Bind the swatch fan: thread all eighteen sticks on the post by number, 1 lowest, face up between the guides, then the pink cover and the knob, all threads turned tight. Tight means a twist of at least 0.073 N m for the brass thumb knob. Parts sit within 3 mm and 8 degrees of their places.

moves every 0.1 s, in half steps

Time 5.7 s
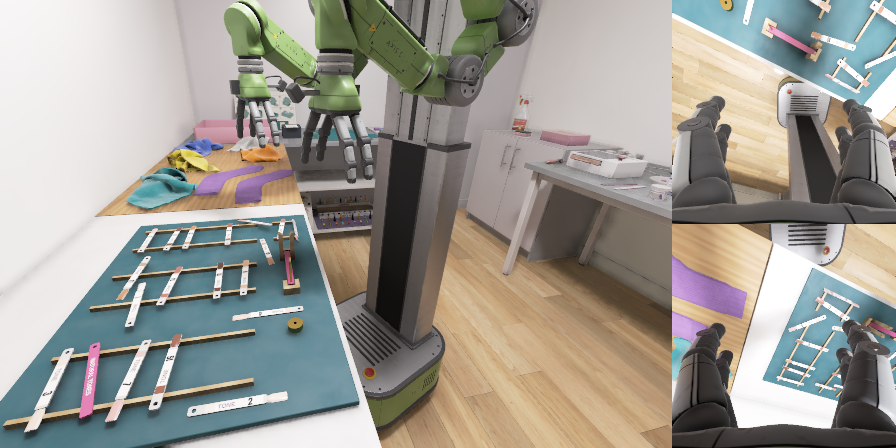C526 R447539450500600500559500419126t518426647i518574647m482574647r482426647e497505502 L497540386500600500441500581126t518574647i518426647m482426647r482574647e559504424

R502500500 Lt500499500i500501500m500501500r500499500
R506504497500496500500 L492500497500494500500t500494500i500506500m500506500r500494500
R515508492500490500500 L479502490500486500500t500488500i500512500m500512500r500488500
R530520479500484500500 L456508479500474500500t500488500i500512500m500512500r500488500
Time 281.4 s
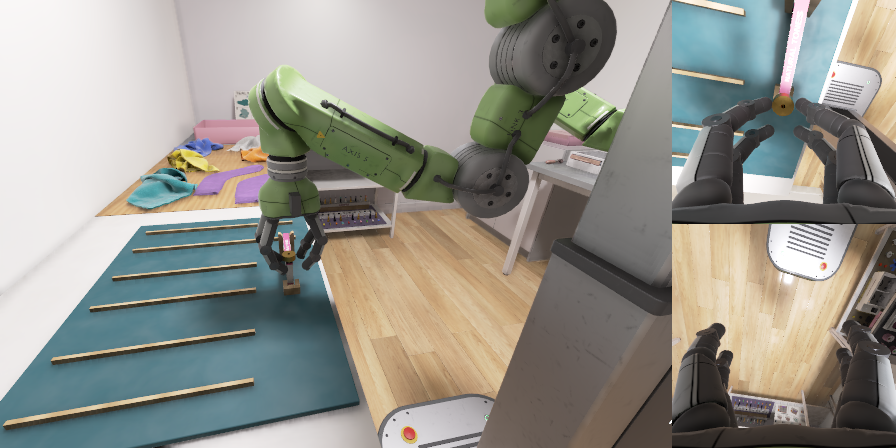C526 R594562432500600500411500454126t518426647i518574647m482574647r482426647e638524375 L480575359500600500593500535024t519520646i518479646m482481646r482520646e553536357

Lt500496500i500504500m500505500r500496500
Lt500496500r500496500
Lt500501500i500499500m500505500r500496500
Lt500501500i500499500m500505500r500496500
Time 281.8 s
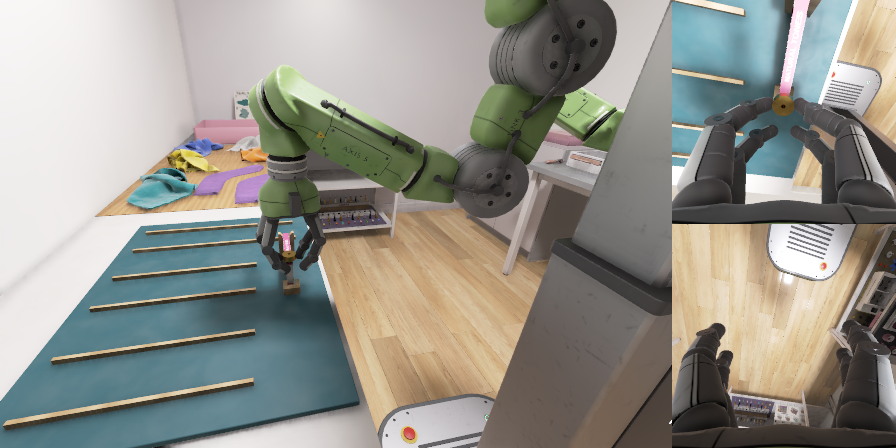C526 R594562432500600500411500454126t518426647i518574647m482574647r482426647e638524375 L480575359500600500594500535021t519518647i518480646m482486647r482515646e553536357

Lm500505500r500496500
Lm500505500r500496500
Lm500505500r500496500
Lm500505500r500496500
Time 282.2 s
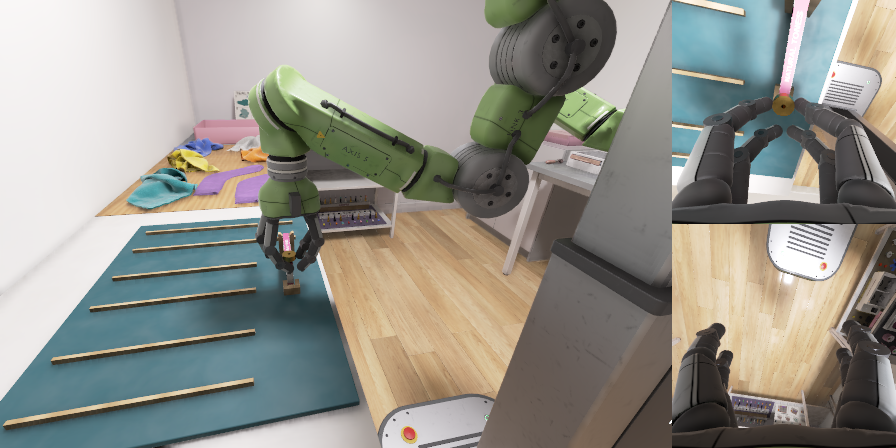C526 R594562432500600500411500454126t518426647i518574647m482574647r482426647e638524375 L480575359500600500594500535022t519518647i518480646m482492647r482511646e553536357

Lm500505500r500496500
Lr500496500
Lr500496500
Lr500497500
Lt500494498i500509497m500510495r500491496
Lt500498500i500502500m500502499r500497499
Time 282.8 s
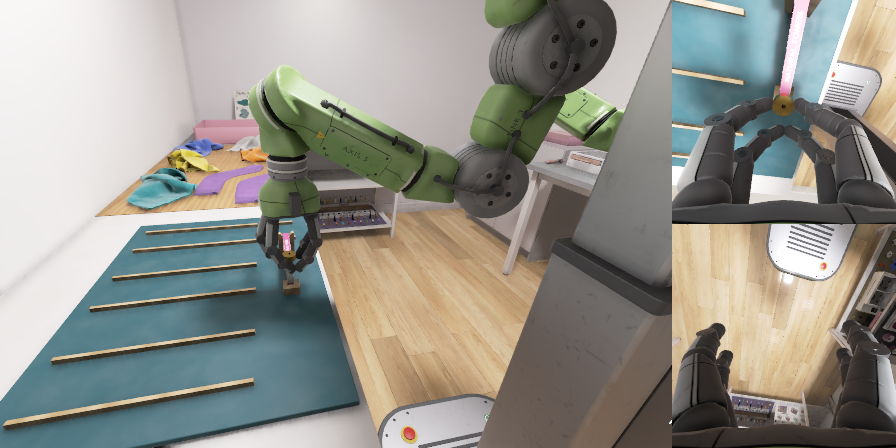C526 R594562432500600500411500454126t518426647i518574647m482574647r482426647e638524375 L480575359500600500594500535019t519517646i518482646m482495647r482507647e553536357

Lt499500500i500500501m500502499r500498499
Lt500494498i500508498m500510495r500490496
Lt500488495i500518493m500519490r500481491
Lt500484493i500523490m500524486r500476487
hold
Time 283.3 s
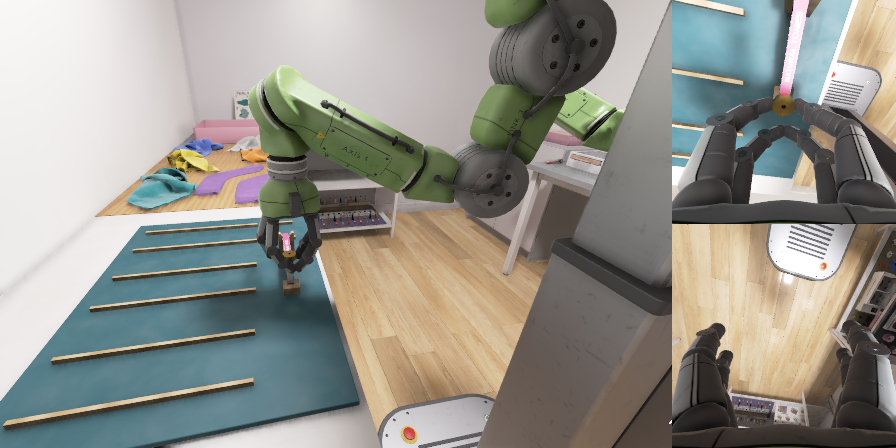C526 R594562432500600500411500454126t518426647i518574647m482574647r482426647e638524375 L480575359500600500594500535017t518516646i518483646m482496646r482506646e553536357

Lm500524487
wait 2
L498500498500522500500
L494500497500548500500
L488500497500574500500
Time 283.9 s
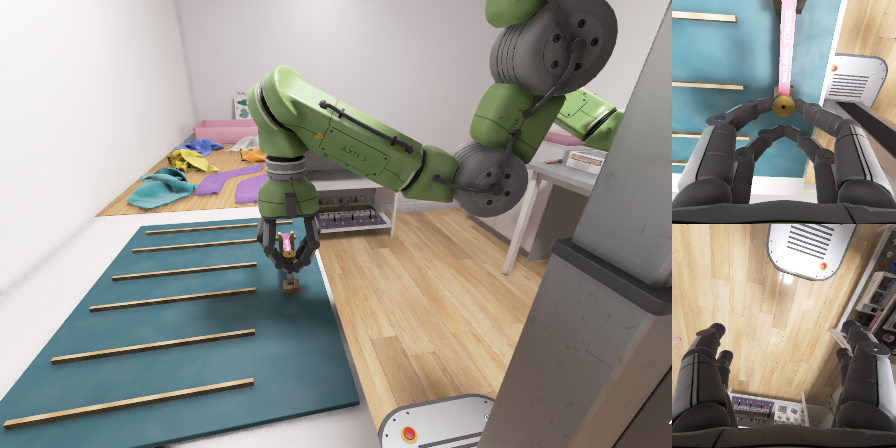C526 R594562432500600500411500454126t518426647i518574647m482574647r482426647e638524375 L479575359500600500598500519017t518515646i518483646m482496647r482506646e552536357

L486500499500594500500
L486500503500602500500
L487500507500604500500
L487500509500606500500
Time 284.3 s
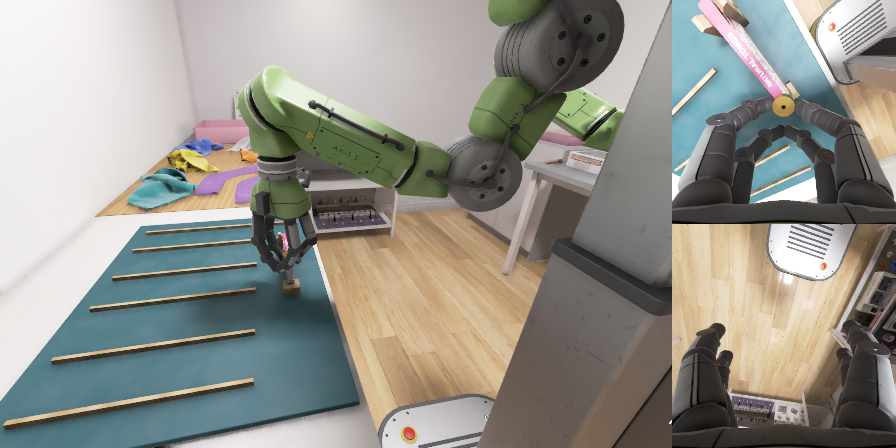C526 R594562432500600500411500454126t518426647i518574647m482574647r482426647e638524375 L476575359500600500585500447016t518515646i518483646m482496647r482506646e550534357

L491500509500606500500
L493500511500604500500
L495500514500604500500
L498500516500604500500
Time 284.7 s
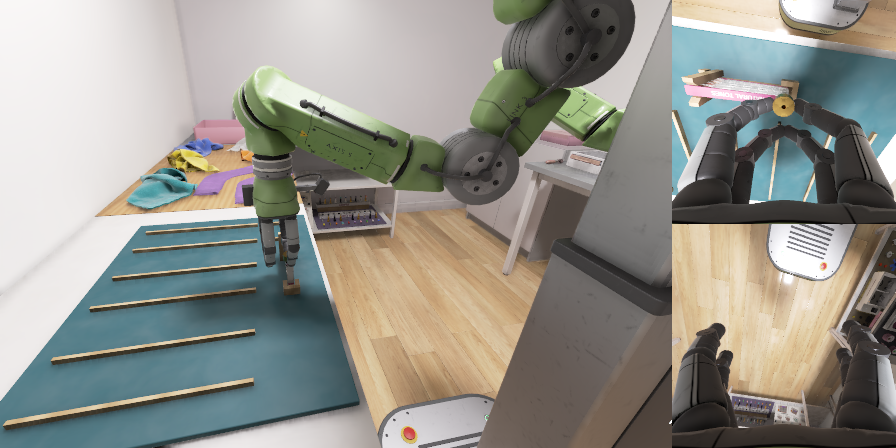C526 R594562432500600500411500454126t518426647i518574647m482574647r482426647e638524375 L474575362500600500522500402016t518515646i518483646m482496647r482506646e548531357

L500498516502606500500
L505500515502606500500
L507500513500604502500
L511500511500604502500
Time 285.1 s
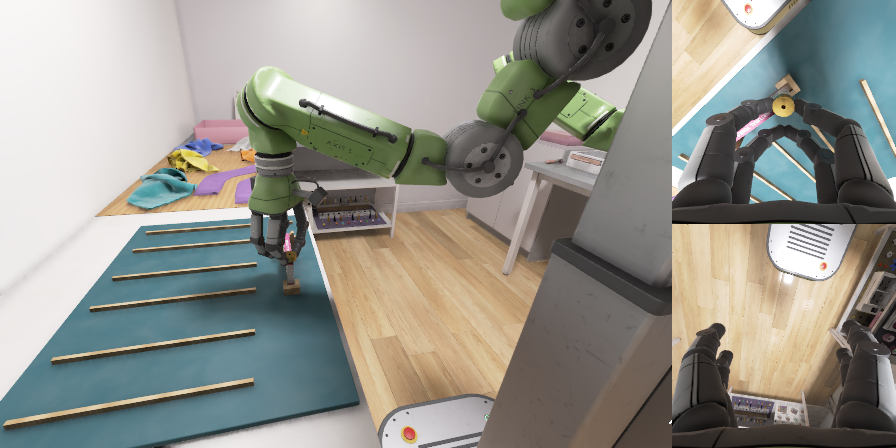C526 R594562432500600500411500454126t518426647i518574647m482574647r482426647e638524375 L475575366500600500446500416016t518515646i518483646m482496647r482506646e549528357

Re500502500 L513500511500606500500e515478495
L513500507500606500500
L516500504500604500500
L516500502500604500500
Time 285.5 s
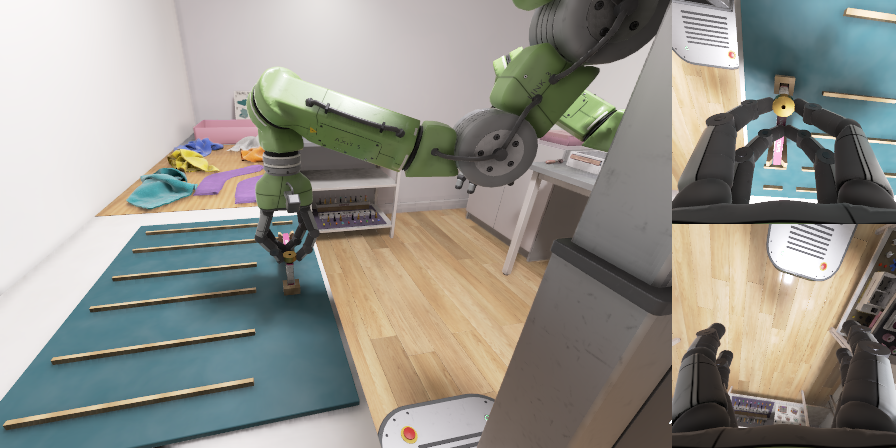C526 R594562432500600500411500454126t518426647i518574647m482574647r482426647e638525375 L477575368500600500402500480016t518515646i518483646m482496647r482506646e552524356

L516500500500606500500
L517500496500606500500t501486494i499522490e518496498
Re502496498 L515500492500606500500i499522490e516506498
L513500489500606500500i499521490e514508499
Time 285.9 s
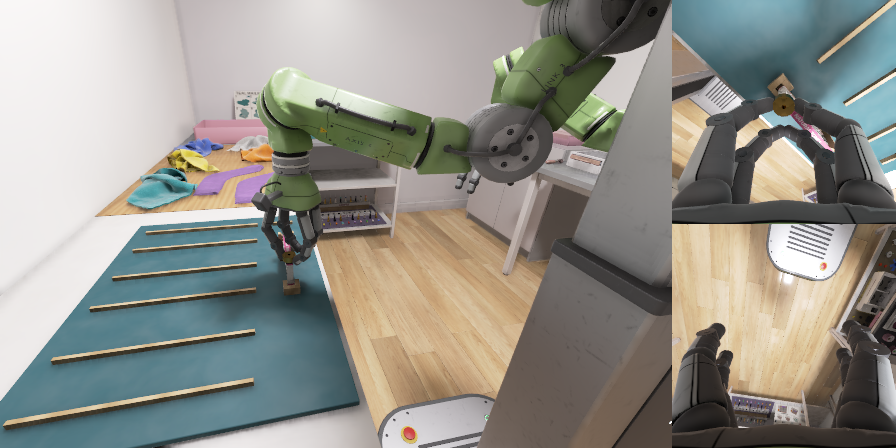C526 R594561432500600500411500454126t518426647i518574647m482574647r482426647e638524375 L481575367500600499417500556016t519516646i518483646m482496647r482506646e556522355

L511500489500604500500i499521491e512504501
L509500487500606500500e510502503
L506500485500606500500e508500505
L504500484500606500500e504496504
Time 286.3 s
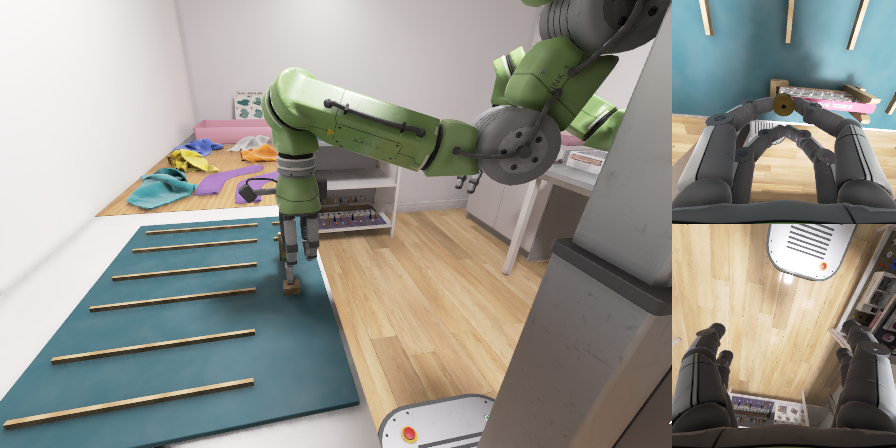C526 R594561432500600500411500454126t518426647i518574647m482574647r482426647e639524375 L483575364500600500482500598016t519516646i518483646m482496647r482506646e558523355

L502500484500602500500
L499500486500582500500
L497500490498560500500
L498500496500532500500
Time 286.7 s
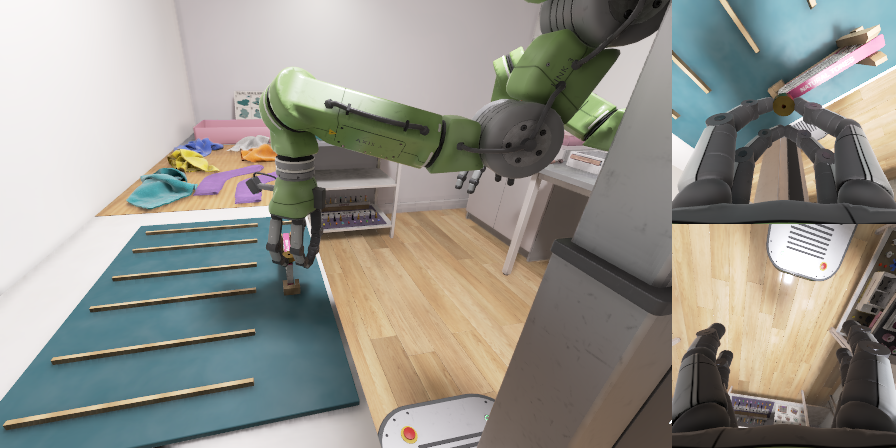C526 R594562432500600500411500454126t518426647i518574647m482574647r482426647e639524375 L483575361500600500543500590016t519516646i518483646m482496647r482506646e559521356

L500500498500510500500
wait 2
L500500500500500500500
hold
Lt500493497i500511496m500512494r500488494
Lt500501500i500501500m500501500r500499500
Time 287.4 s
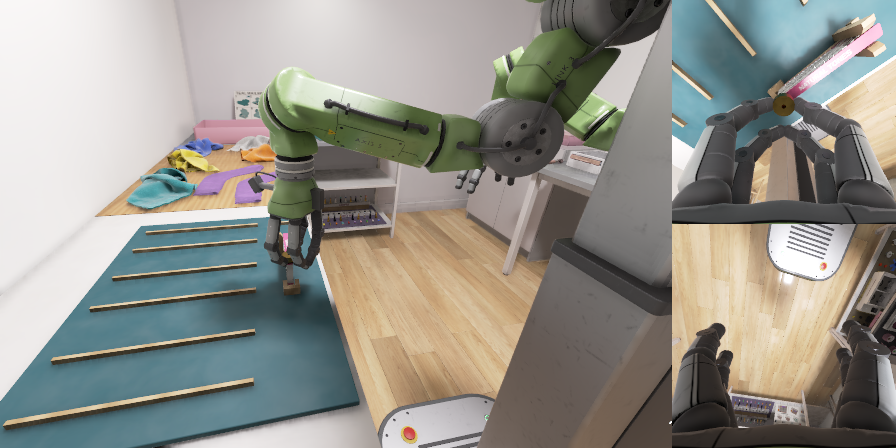C526 R594561432500600500411500454126t518426647i518574647m482574647r482426647e639524375 L482575361500600500547500588019t519517646i518482646m482495647r482507647e559521356

Li500499500m500499500r500501500
Lt500501500i500499500m500498500r500501500
Lt500502500i500498500r500502500
L500500498t500503500i500498500m500498500
Lt500509500i500491500m500488499r500512499
Lm500483499r500514499
Lt499504501i500495501m500485500r500513500
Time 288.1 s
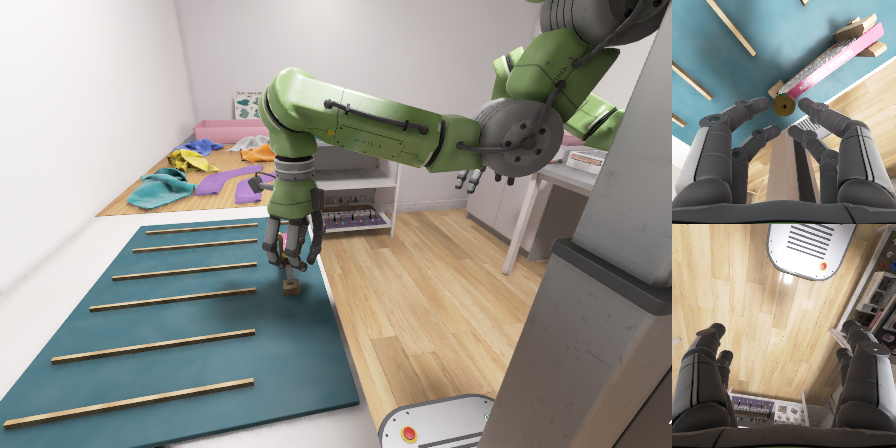C526 R594562432500600500411500454126t518426647i518574647m482574647r482426647e639524375 L482575361500600500547500588034t519525646i518475646m482486646r482516646e559521356

Lt499499500i500500501
L502498502500488500500i500503500
L504498504500466500500t500498500i500503500
L503500508500440500500
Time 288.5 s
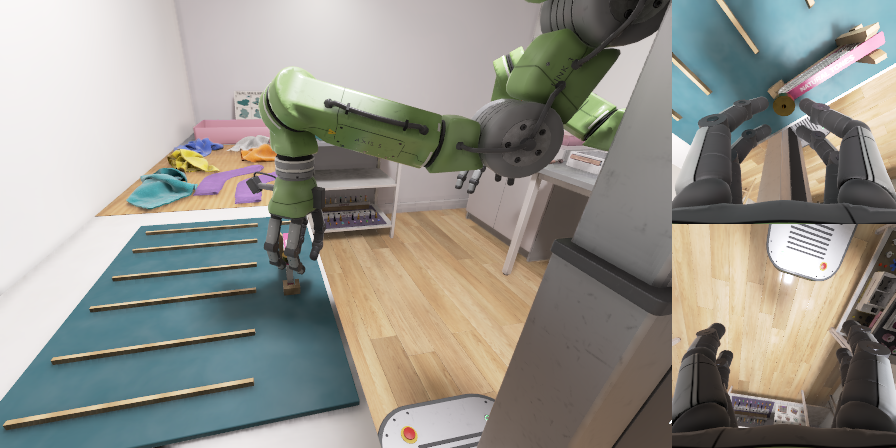C526 R594562432500600500411500454126t518426647i518574647m482574647r482426647e639524375 L483575362500600500537500593033t518524646i518475647m482477647r482523647e559521356

L503500512500414500500
L499500514500400500500
L496498516502394500500
L495498514500394500500
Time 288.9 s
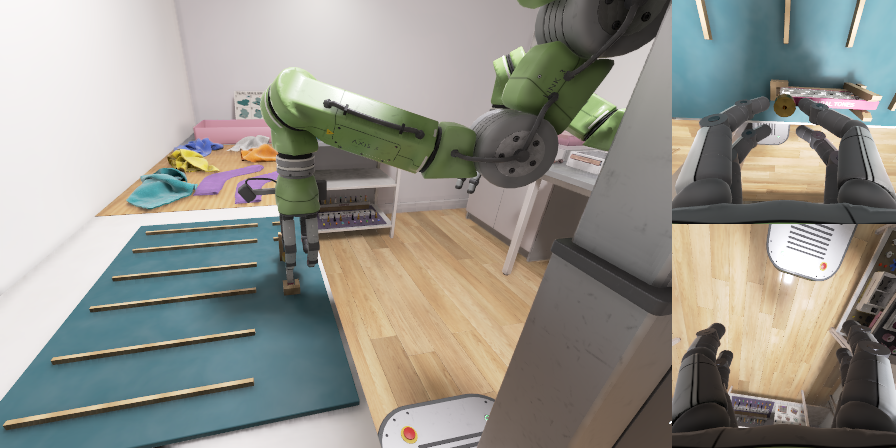C526 R594561432500600500411500454126t518426647i518574647m482574647r482426647e639524375 L482575365500600500467500594031t519523646i518476647m482477647r482523647e558525355

L493500513500394500500
L489500511500392500500
L487498509502394500500
L485498505500394500500
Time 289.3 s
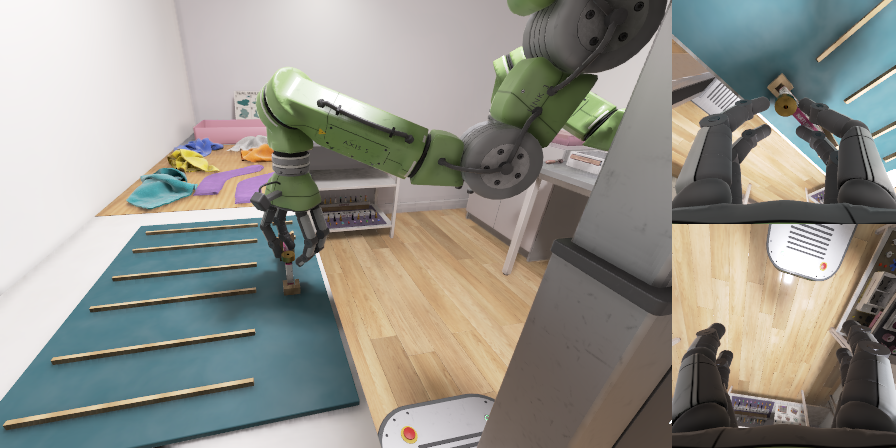C526 R594561432500600500411500454126t518426647i518574647m482574647r482426647e639524375 L480575367500600500409500542031t519523646i518476647m482477647r482523647e554529355

L486500501500392500500
L484500498500394500500
L484498496500394500500
L487498493500394500500
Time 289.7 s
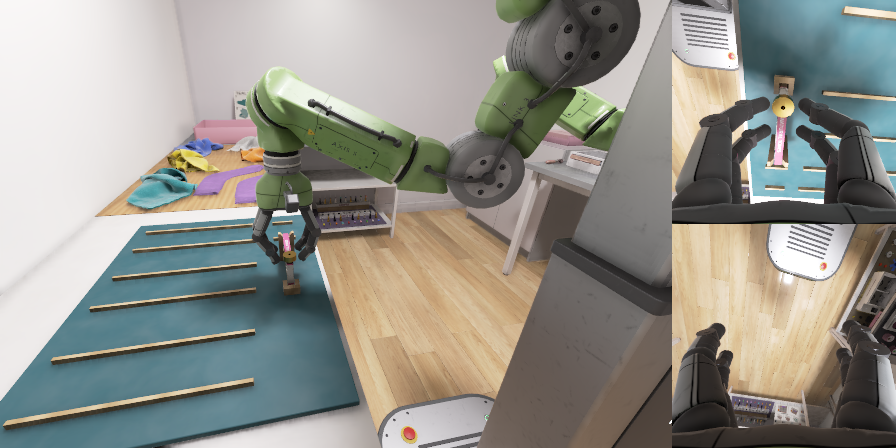C526 R594561432500600500411500454126t518426647i518574647m482574647r482426647e639524375 L477575367500600500407500463031t519523646i518476647m482477647r482523647e550532356

L489500489500394500500
L491500487500394500500
L493498485502394500500
L496500483500394500500
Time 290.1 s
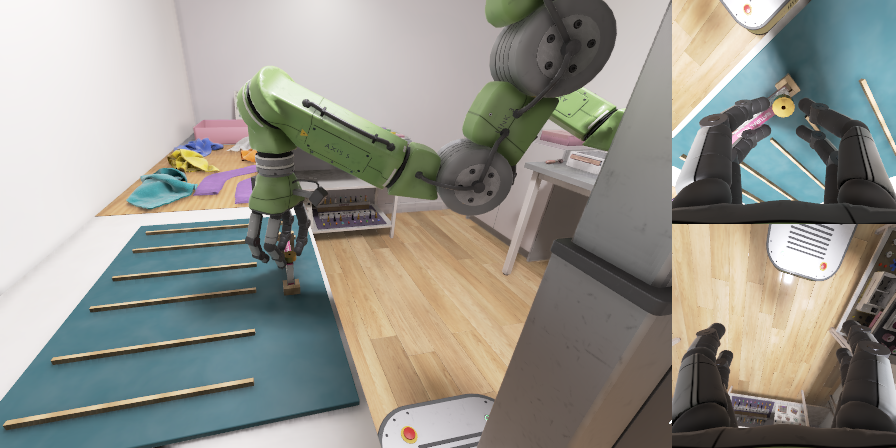C526 R594562432500600500411500454126t518426647i518574647m482574647r482426647e639524375 L474575365500600500462500407031t519523646i518476647m482476647r482523647e547536357

L498500484500394500500e498502502
L502498484500394500500e504498500
L506498485500394500500e508498501
L510500485500394500500e508502501
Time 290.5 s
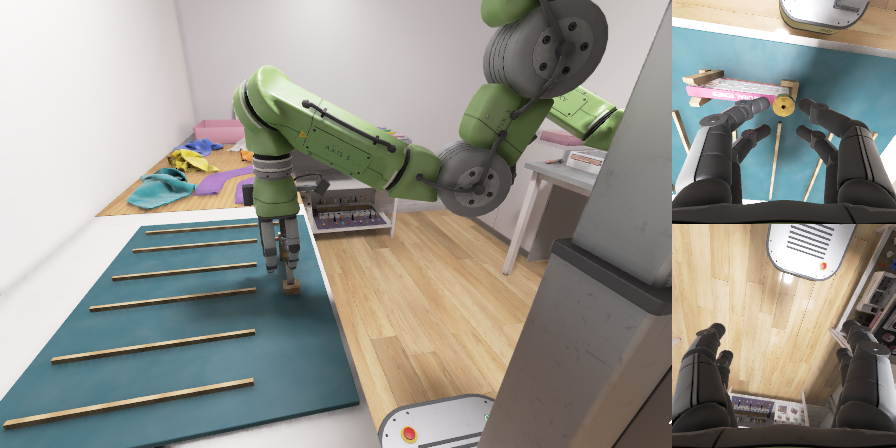C526 R594561432500600500411500454126t518426647i518574647m482574647r482426647e639524375 L474575361500600500541500409031t519523646i518476647m482476647r482523647e547536357

L511500487500394500500e512500501
L513500489500392500500e512500501
L515498492500394500500e514500501
L517498494500394500500e516500500
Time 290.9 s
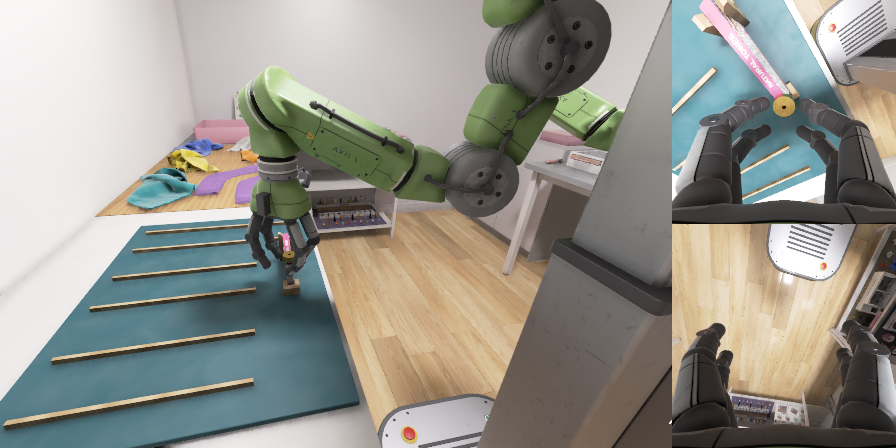C526 R594562432500600500411500454126t518426647i518574647m482574647r482426647e639524375 L477575359500600500594500466031t519523646i518476647m482476647r482523647e550536357

L516498498500394500500e516500500
L516500500500406500500e514502499
L512500501500426500500
L508500503500452500500
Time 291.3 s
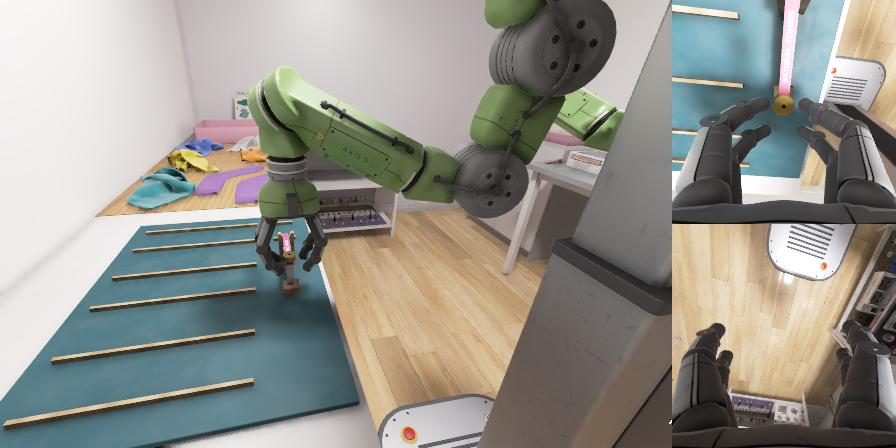C526 R594562432500600500411500454126t518426647i518574647m482574647r482426647e638524375 L480575359500600500594500534031t519523646i518476647m482476647r482523647e553537357

hold
hold
L500498498500500500500
hold
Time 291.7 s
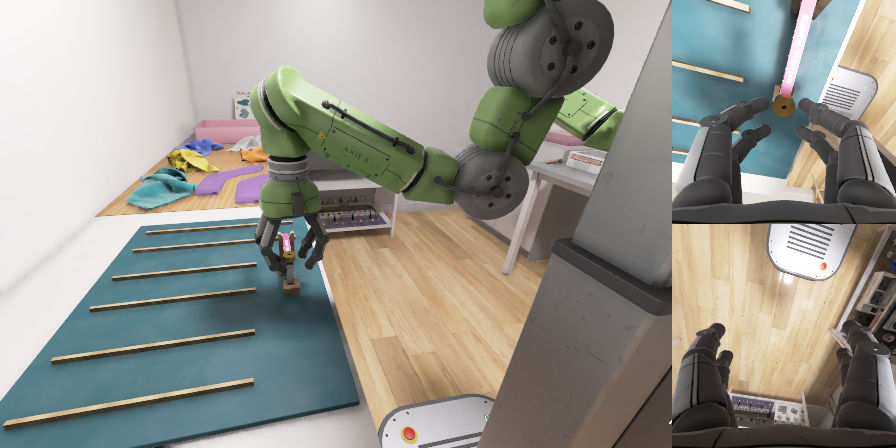C526 R594562432500600500411500454126t518426647i518574647m482574647r482426647e638524375 L480575359500600500591500542031t519523646i518476647m482476647r482523647e553537357

hold
Lt500495500i500505500m500505500r500495500
hold
Li500505500m500506500r500495500
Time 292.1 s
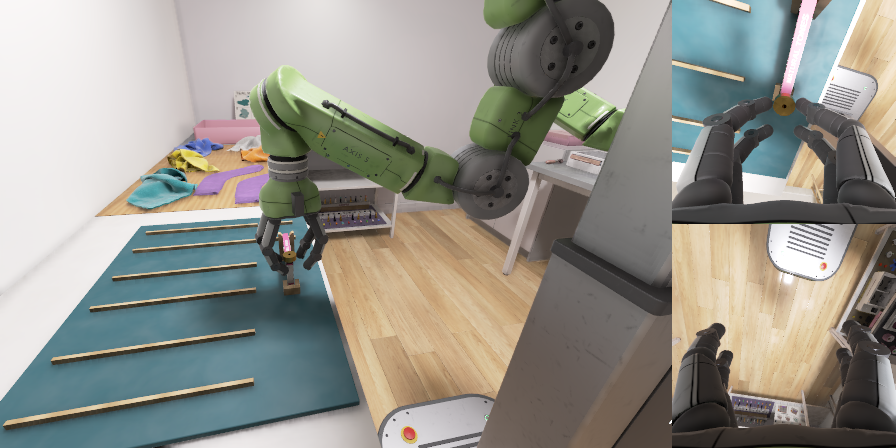C526 R594562432500600500411500454126t518426647i518574647m482574647r482426647e638524375 L480575359500600500591500542023t519519646i518480647m482480647r482520647e553537357

Lt500495500i500505500m500506500r500494500
Li500505500m500506500r500495500
Lt499500500i500502500m500506500r500495500
Lt500501500i500500499m500506500r500494500
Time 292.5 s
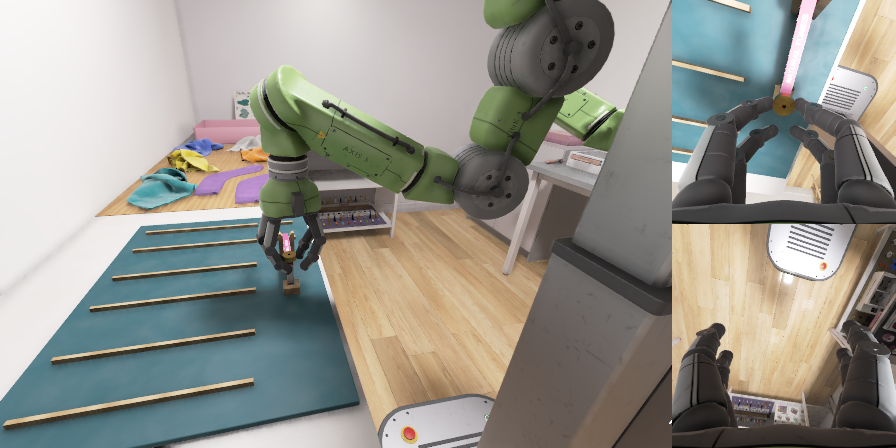C526 R594562432500600500411500454126t518426647i518574647m482574647r482426647e638524375 L480575359500600500591500542020t518518647i518482647m482487647r482514647e553537357

Lm500506500r500494500
Lm500506500r500494500
Lm500506500r500494500
Lm500505500r500494500
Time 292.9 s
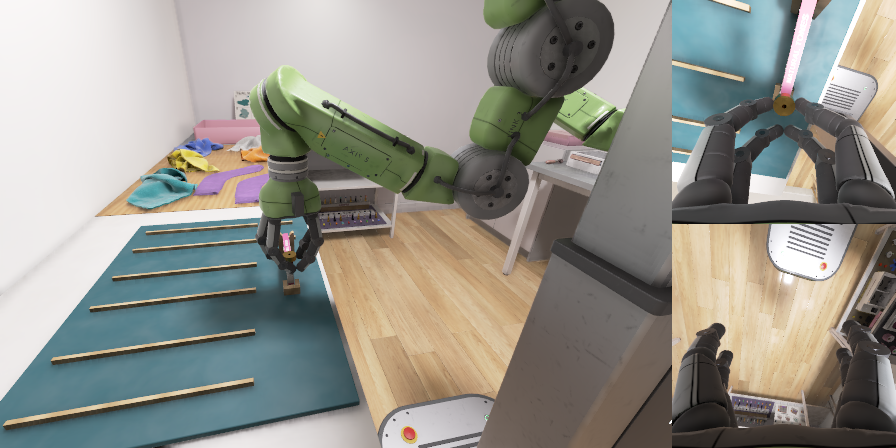C526 R594562432500600500411500454126t518426647i518574647m482574647r482426647e638524375 L480575359500600500591500542022t518519647i518481646m482493647r482508647e553537357

Lt500493498i500508498m500508496r500493496
Lt500487495i500517494m500515491r500485491
Lt500483493i500523490m500522487r500479487
Lm500520488
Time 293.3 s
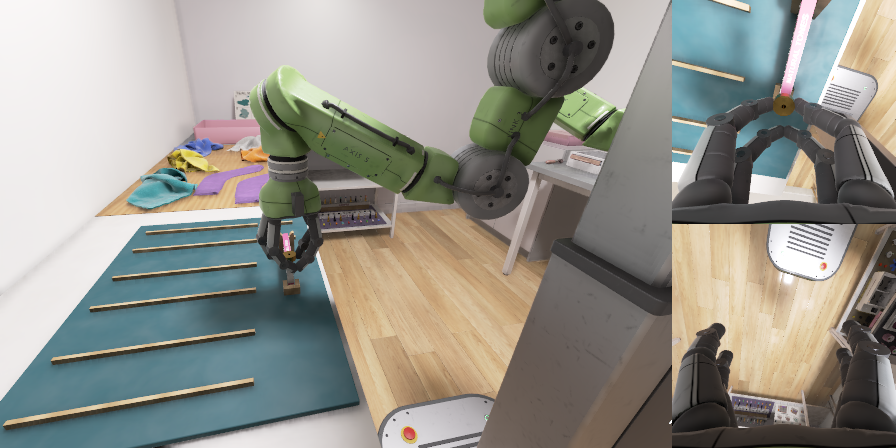C526 R594562432500600500411500454126t518426647i518574647m482574647r482426647e638524375 L480575359500600500591500542017t518516646i518483646m482495646r482506645e553537357

Li500523490m500521489
hold
Lm500520489
hold
L498500498500512500500
L496500498500534500500
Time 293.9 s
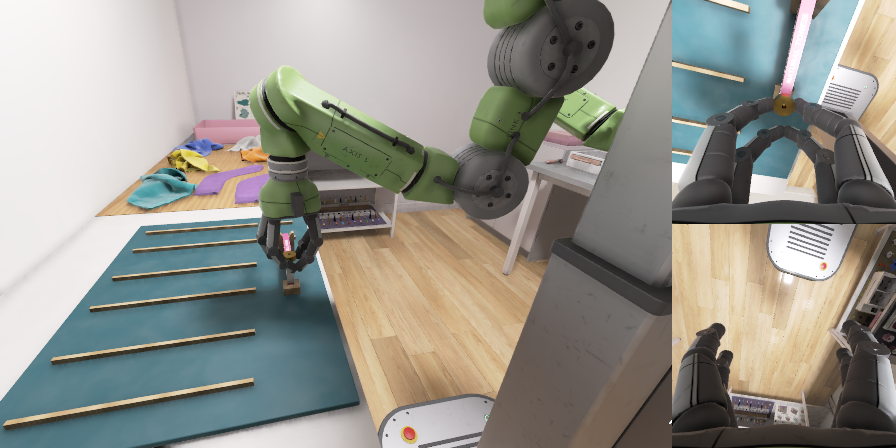C526 R594562432500600500411500454126t518426647i518574647m482574647r482426647e638524375 L480575359500600500592500539017t519516646i518483646m482495646r482506645e553537357

L492500497500560500500
L488500499500586500500
L486500501500600500500
L486500503500604500500
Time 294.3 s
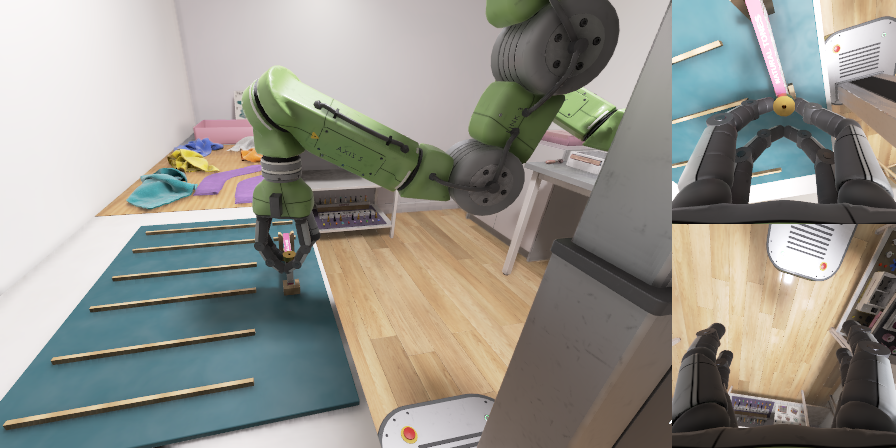C526 R594562432500600500411500454126t518426647i518574647m482574647r482426647e638524375 L478575359500600500598500481017t519516646i518483646m482495646r482506645e551535357

L487500505500606500500
L489500509500608500500
L491500511500606500500
L493500511500606500500
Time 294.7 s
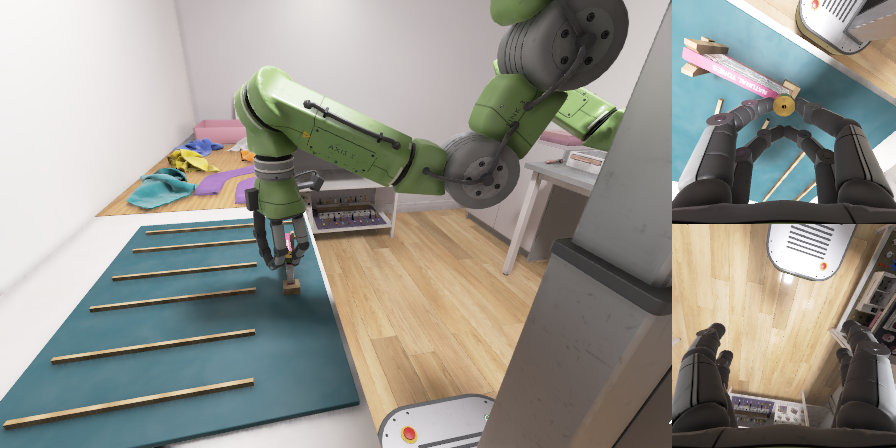C526 R594562432500600500411500454126t518426647i518574647m482574647r482426647e638524375 L475575361500600500554500416016t519516646i518483646m482495646r482506645e549532357

L495500514500606500500
L498500516500606500500
L501500514502606500500
L505500515502606500500
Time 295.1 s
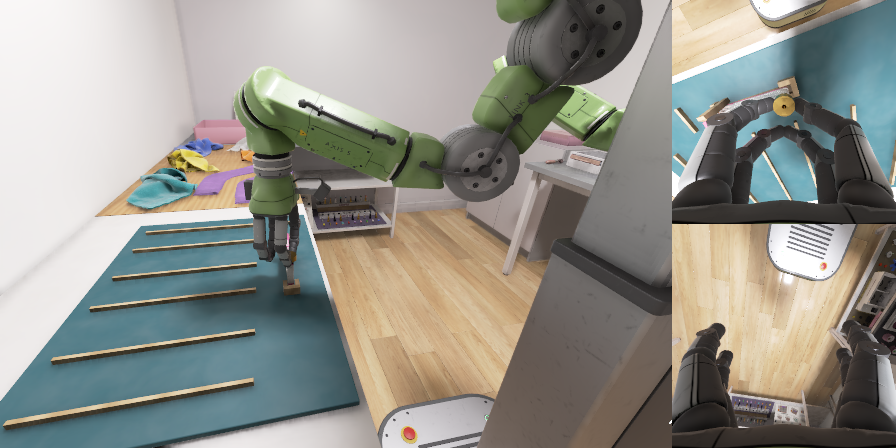C526 R594562432500600500411500454126t518426647i518574647m482574647r482426647e638524375 L474575364501600500477500403016t519516646i518483646m482495646r482506645e548530357

L509500513500608502500
L511500511500606502500
L513500509500606500500e515480495
L515500508500606500500
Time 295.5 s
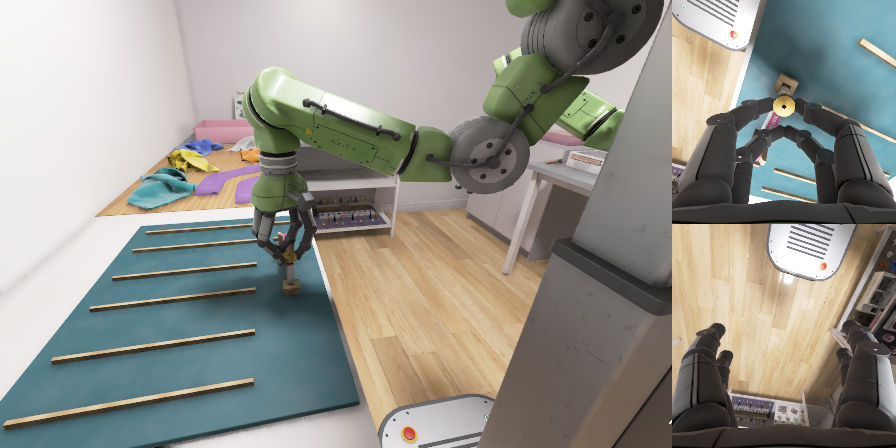C526 R594562432500600500411500454126t518426647i518574647m482574647r482426647e639524375 L476575367500600500414500449016t519516646i518483646m482495646r482506645e551526356

L515500506500606500500
L516500502500606500500
L516500498502606500500
L517500494500606500500e518496498
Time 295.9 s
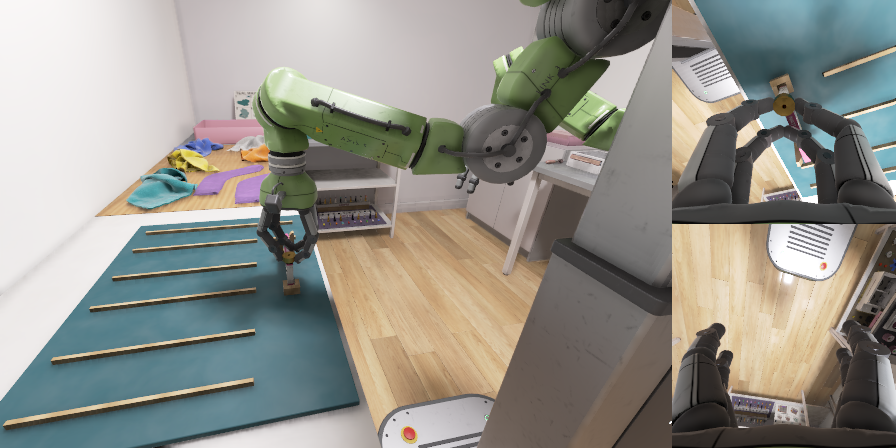C526 R594561432500600500411500454126t518426647i518574647m482574647r482426647e639524375 L479575367500600500404500526016t519516646i518483646m482495646r482506645e554522355

L515500492500606500500e516504500
L513500489500606500500e514506499
L511500487500608500500e512502501
L508500485500608500500e508502503
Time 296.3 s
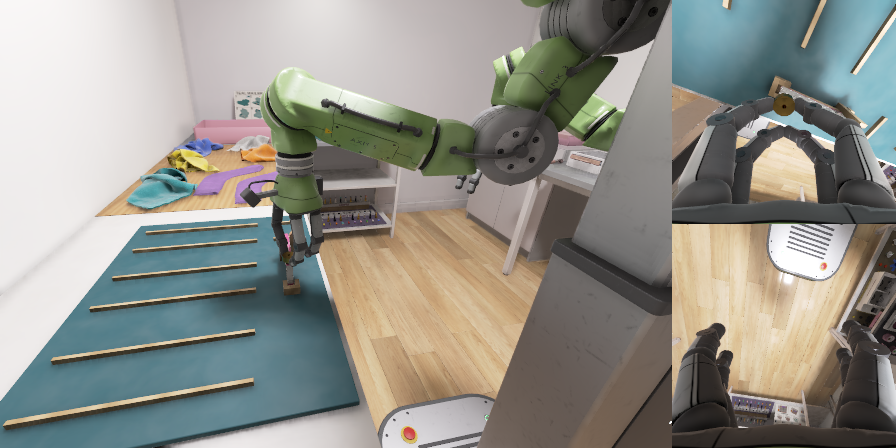C526 R594562432500600500411500454126t518426647i518574647m482574647r482426647e639524375 L482575365500600500452500588016t519516646i518483646m482495646r482506645e558523355

L504500484500606500500e506502505
L502500484500606500500e504496504
L499500486500594500500
L499500488500574500500
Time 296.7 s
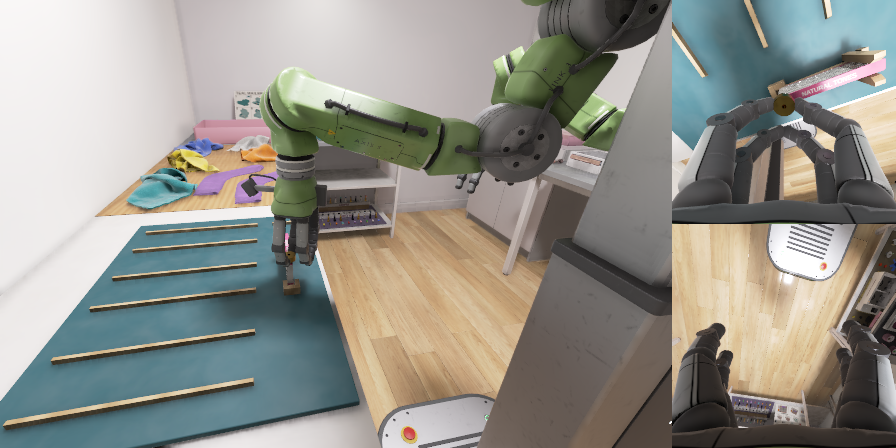C526 R594561432500600500411500454126t518426647i518574647m482574647r482426647e639524375 L483575362500600500526500596016t519516646i518483646m482495646r482506645e559522356

L499500492498548500500
hold
L500500500500504500500
hold
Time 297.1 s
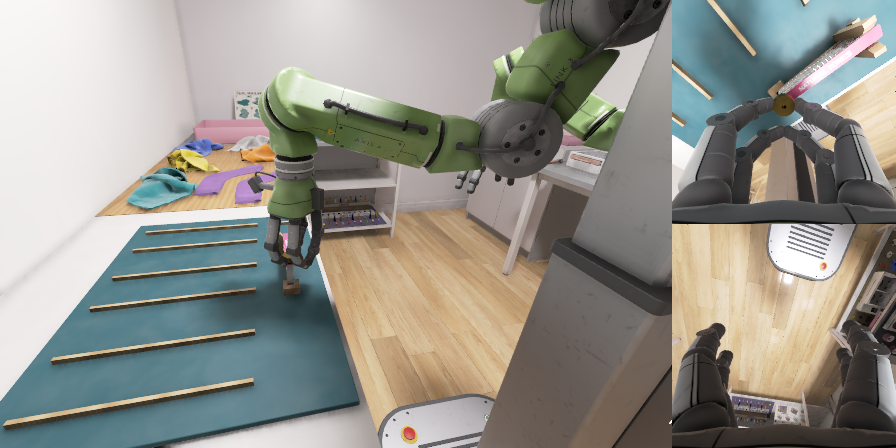C526 R594561432500600500411500454126t518426647i518574647m482574647r482426647e639524375 L482575361500600500547500588016t519516646i518483646m482495646r482506645e559521356

hold
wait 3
L500502500
hold
hold
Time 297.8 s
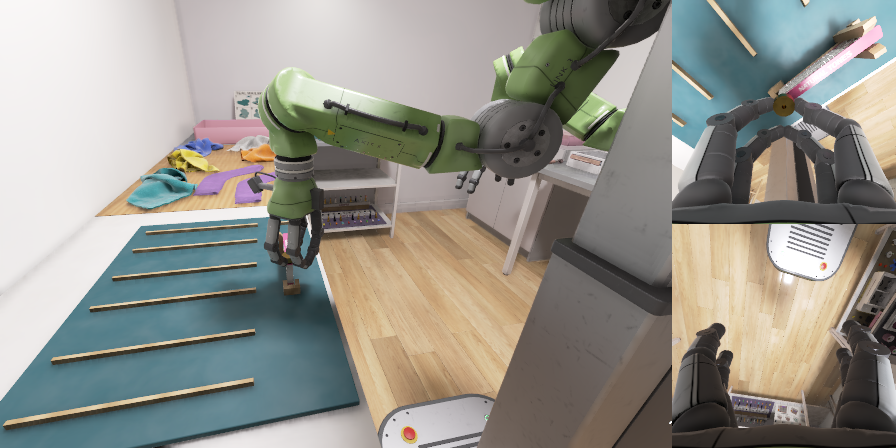C526 R594561432500600500411500454126t518426647i518574647m482574647r482426647e639524375 L482575361500600500546500589016t519516646i518483646m482495646r482506645e559521356

Lt500488495i500517493m500516492r500484492
Lt500496499i500506499m500506498r500494498
Lt500501500i500499500m500499500r500501500
Lt500501500i500499500m500499500r500501500
Lt500502500i500499500m500498500r500502500
Lt500502500i500498500m500498500r500502500
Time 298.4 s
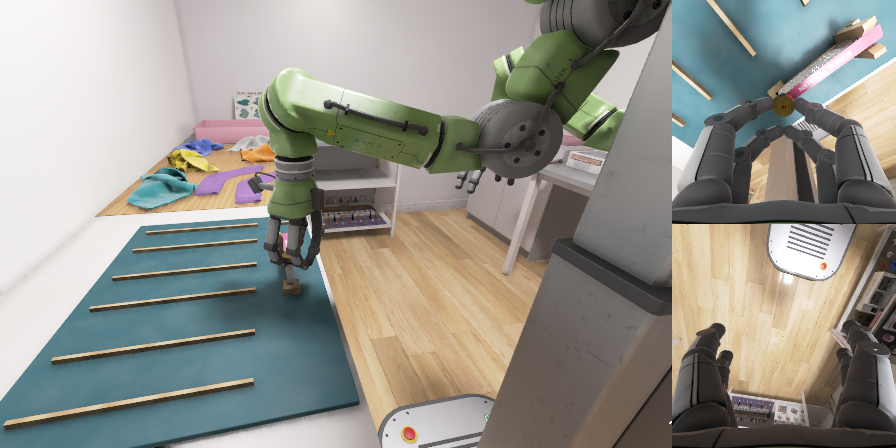C526 R594562432500600500411500454126t518426647i518574647m482574647r482426647e639524375 L482575361500600500546500589021t519518646i518481646m482493646r482508646e559521356

Lt500506500i500494500m500493500r500507500
Lt500508500i500491500m500485500r500514500
Lt500505500i500493500m500485500r500514500
L500498498t500501500i500498500
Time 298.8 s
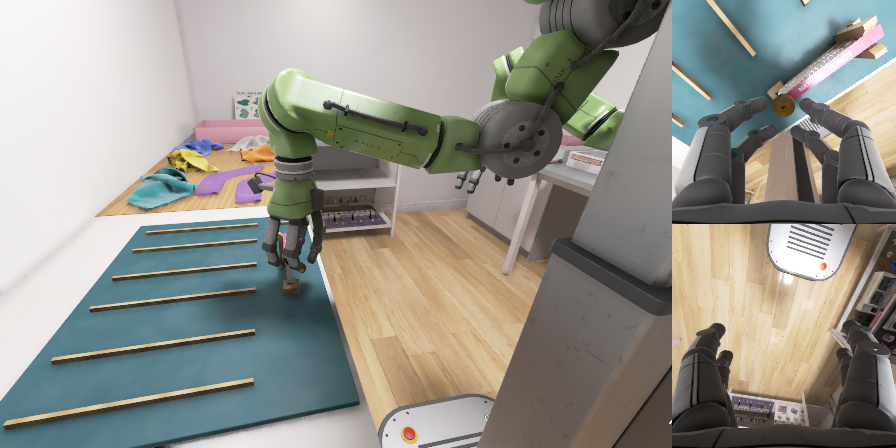C526 R594561432500600500411500454126t518426647i518574647m482574647r482426647e639524375 L482576361500600500546500589035t519525646i518474646m482482646r482519646e559521356

L500498498500496500500i500502500
L502500502500478500500
L503500506500454500500
L503500510500424500500
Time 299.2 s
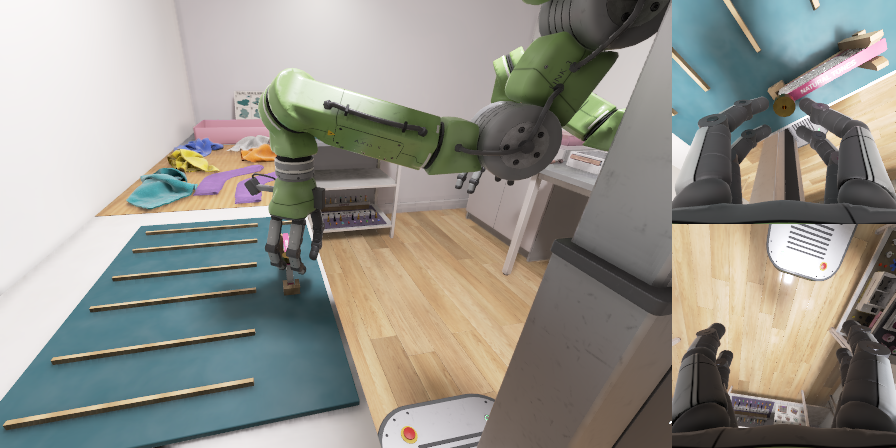C526 R594562432500600500411500454126t518426647i518574647m482574647r482426647e639524375 L483576362500600500530500595032t519524647i518476646m482477646r482523646e559522356

L501498514500402500500
L498498516500392500500
L494500515500390500500
L491500513500390500500
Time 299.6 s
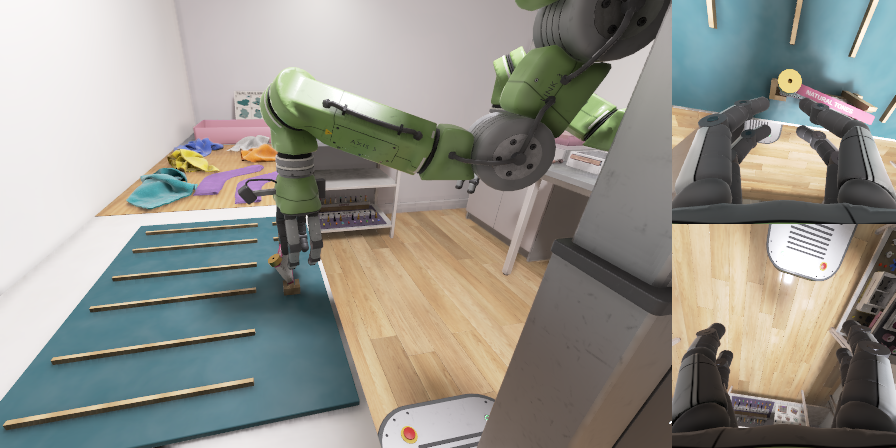C526 R594562432500600500411500454126t518426647i518574647m482574647r482426647e639524375 L482575365500600500454500589032t519524646i518476646m482477646r482524646e557526355

L489500511500392500500
L487500509502392500500
L485500507502390500500
L486498503500390500500
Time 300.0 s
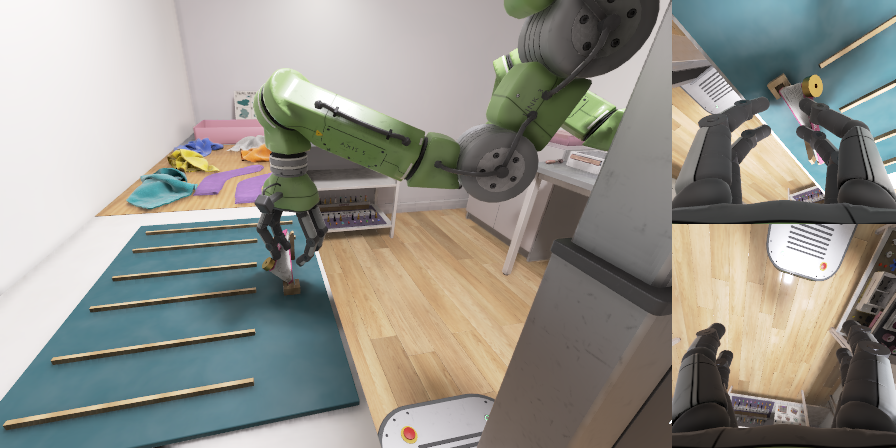C526 R594561432500600500411500454126t518426647i518574647m482574647r482426647e639524375 L479575368500600500404500527032t519524646i518476646m482477646r482524646e553530356

L486498499500390500500
L484498496500390500500
L485500492500390500500
L487500489500392500500
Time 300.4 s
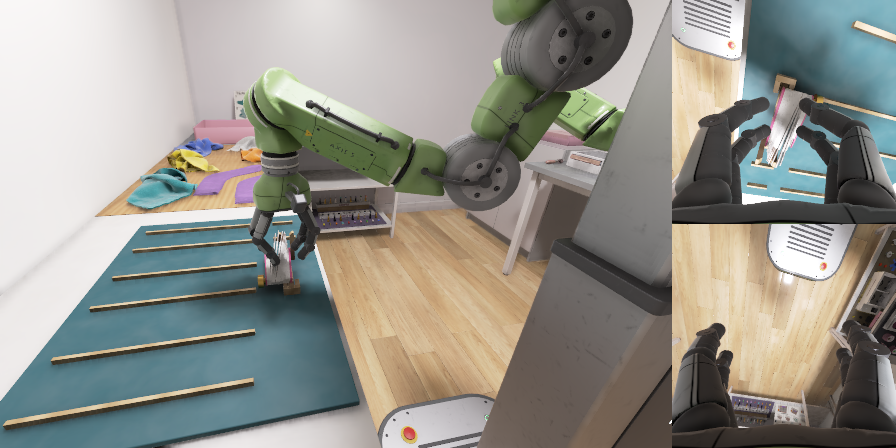C526 R594562432500600500411500454126t518426647i518574647m482574647r482426647e639524375 L476575367500600500415500447032t519524646i518476646m482477646r482523646e549534356

L491498487500392500500
L493498485500392500500
L496500483500392500500
L498500484500392500500e498504502
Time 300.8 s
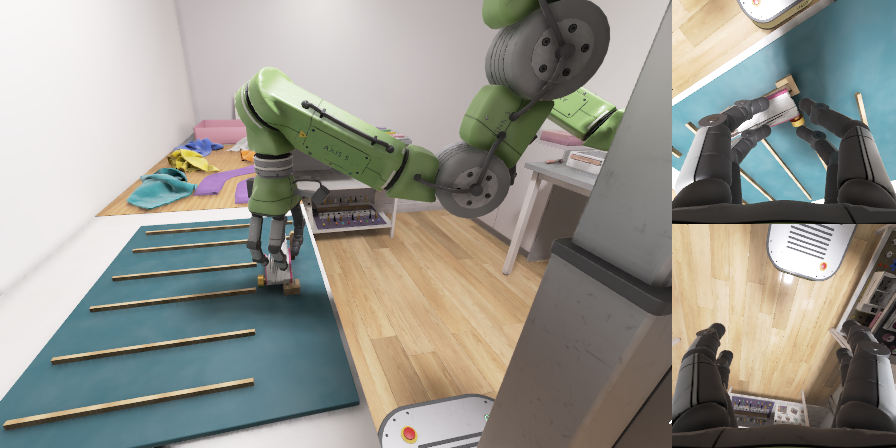C526 R594562432500600500411500454126t518426647i518574647m482574647r482426647e639524375 L474575364500600500480500402032t519524646i518476646m482477646r482523646e547537357

L502498484500390500500e502498502
L506498485500390500500e508498501
L510500485500390500500e510502501
L514500485500390500500e512500501
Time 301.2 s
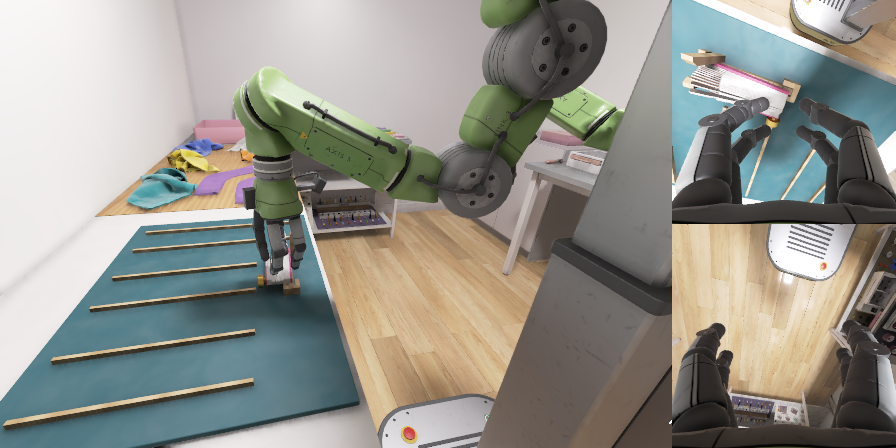C526 R594561432500600500411500454126t518426647i518574647m482574647r482426647e639524375 L475575361500600500559500419032t519524646i518476646m482477646r482523646e548536357

L515500490500392500500e514500501
L515498492500392500500e514498501
L517498494500392500500e516500500
L516498498500390500500e516500500
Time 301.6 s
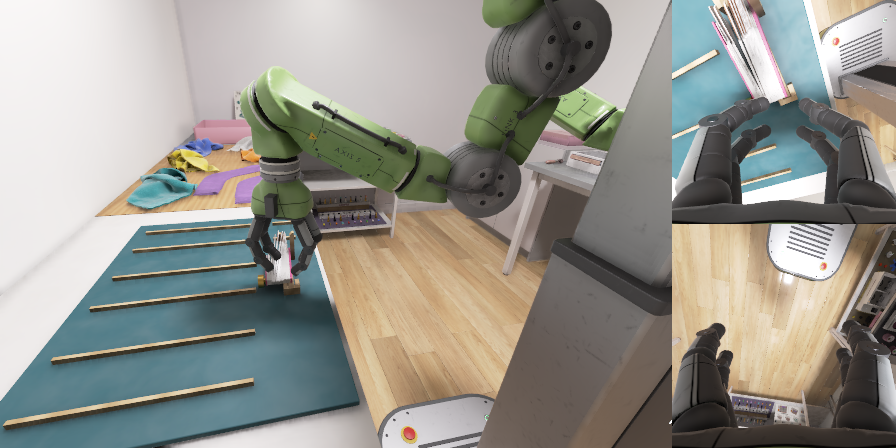C526 R594561432500600500411500454126t518426647i518574647m482574647r482426647e639524375 L478575359500600500599500488032t519524646i518476646m482477646r482523646e551536357

L516500502500394500500e514502499
Re500498500 L514500503500414500500e512508499
L510500503500438500500
L506498503500466500500
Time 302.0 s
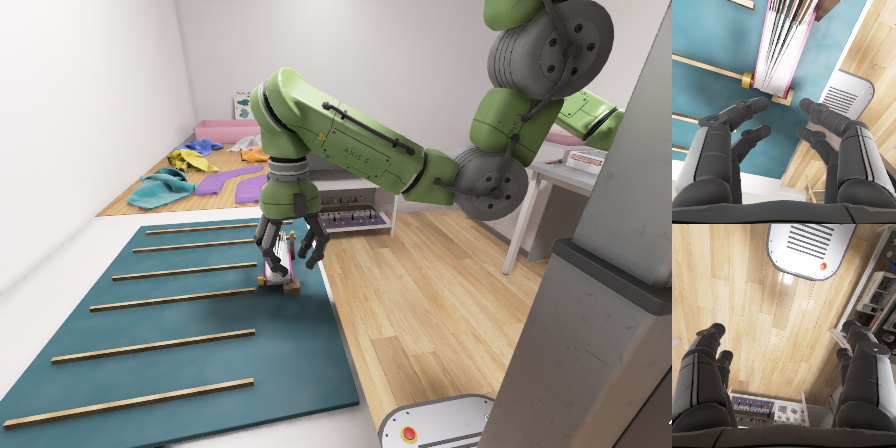C526 R594561432500600500411500454126t518426647i518574647m482574647r482426647e639524375 L481575359500600500586500551032t519524646i518476646m482477646r482523646e553538357

hold
L500500500
hold
Re500498500 Le502498500
